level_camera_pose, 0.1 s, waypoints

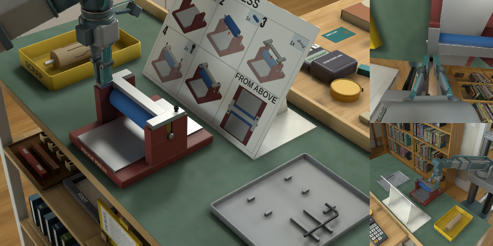R -169 690 1085, 0 100 0, 72 1 -69, 8. Base. Camera 832, 0 60 80, 100 0 0
R458672521500600500572501431008 B500500500

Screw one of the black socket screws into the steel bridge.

R458672521500600501560501420018 B499500500
